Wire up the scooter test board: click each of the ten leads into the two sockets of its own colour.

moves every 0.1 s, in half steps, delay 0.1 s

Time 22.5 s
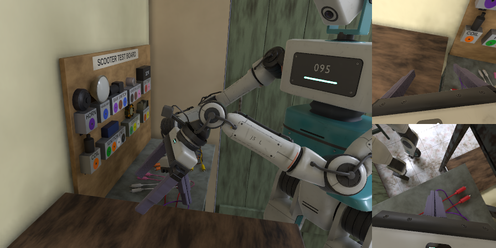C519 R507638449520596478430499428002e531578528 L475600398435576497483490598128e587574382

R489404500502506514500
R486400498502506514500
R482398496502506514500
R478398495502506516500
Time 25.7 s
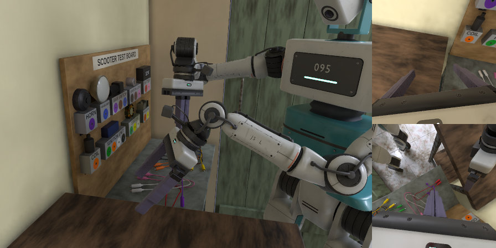C519 R500582448497598480426484434002e515546529 L475600398435576497483490598128e587574382

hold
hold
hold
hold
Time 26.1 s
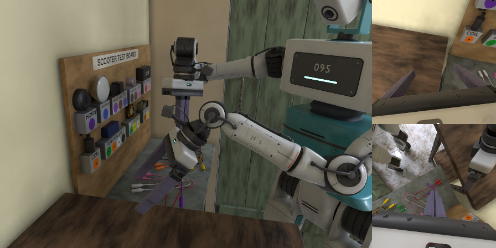C519 R500582448497598480426484434002e515546529 L475600398435576497483490598128e587574382

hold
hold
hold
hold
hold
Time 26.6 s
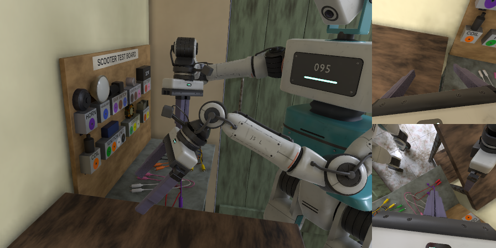C519 R500582448497598480426484434002e515546529 L475600398435576497483490598128e587574382

R496500500499502502500
R491500500498504504500
R484502502499506506500
R475502502498508510500
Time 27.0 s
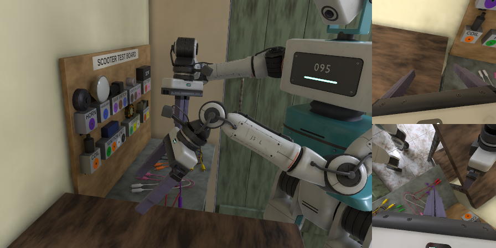C519 R498582448494598480425482437002e515546529 L475600398435576497483490598128e587574382

R468504503494510513500
R459506504494514515500
R450506504494518519500
R444506504492520523500
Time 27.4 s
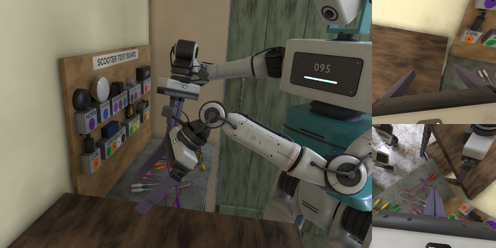C519 R489583449480595477421471446002e516546533 L475600398435576497483490598128e587574382

R438506506491520525500
R436508507491522526500
R434508506491524526500
R434508506491524526500
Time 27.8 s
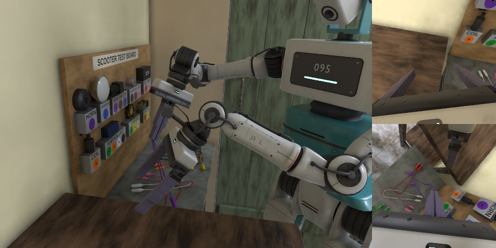C519 R475585450459588476421452462002e518548536 L475600398435576497483490598128e587574382

R436506507491522525500
R442506507492520523500
R450504504493518521500
R457504503493514516500
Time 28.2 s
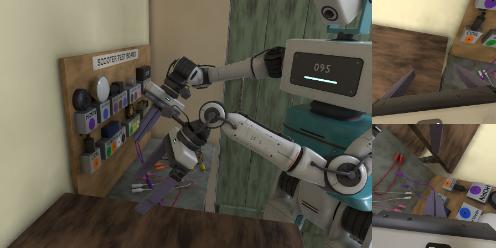C519 R462586451441578479426437477002e519551537 L475600398435576497483490598128e587574382

R464502502494512515500
R472504503497510512500
R482502501499506508500
R490502502498504505500
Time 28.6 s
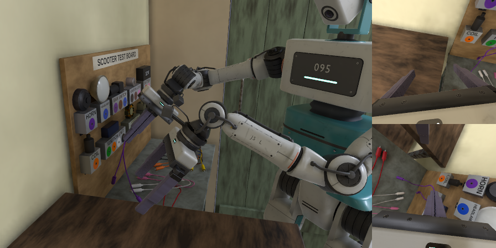C519 R456587452433572481430430485002e519553536 L475600398435576497483490598128e587574382

R509510504499502502500
R529520504499500497500
R549532504499500493500
R563540506500500491500
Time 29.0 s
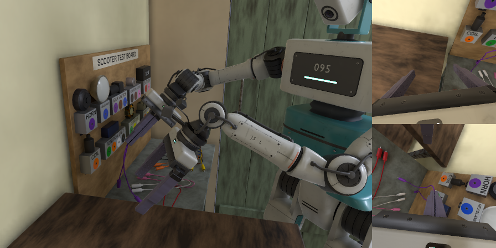C519 R461591452434572481429431486002e521554538 L475600398435576497483490598128e587574382

R577546508500500489500
R590550509499500488500
R596554510498500486500
R596558510498500484500
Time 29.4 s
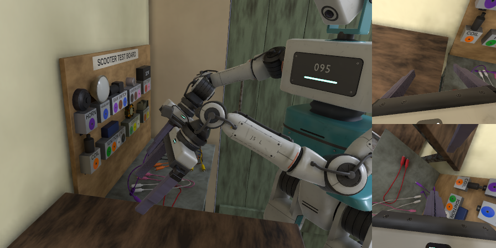C519 R480602454440577480423437487002e525557543 L475600398435576497483490598128e587574382

R593562508498500484500e515512515
R591566507496500483500
R586572507496500483500
R582578508498500484500
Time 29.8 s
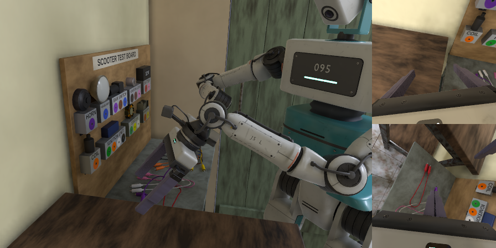C519 R500617456450584478416447488002e529561546 L475600398435576497483490598128e587574382

R574582506498500484500
R567586506498500486500
R555584504499500488500
R542578503499500488500
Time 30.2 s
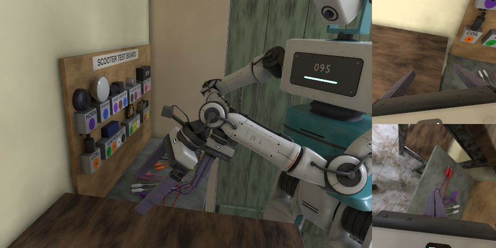C519 R515635457458588477411455489002e534568547 L475600398435576497483490598128e587574382

R531564503
R523548503498498495500
R510526502
R502508501501500498500
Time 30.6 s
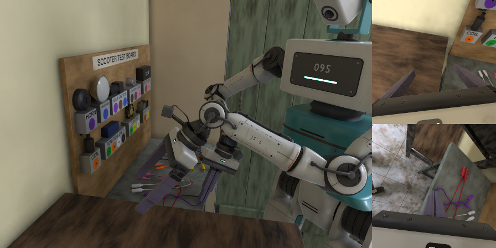C519 R520645458462589475410459489002e537571548 L475600398435576497483490598128e587574382

hold
hold
hold
R500500500500500500500
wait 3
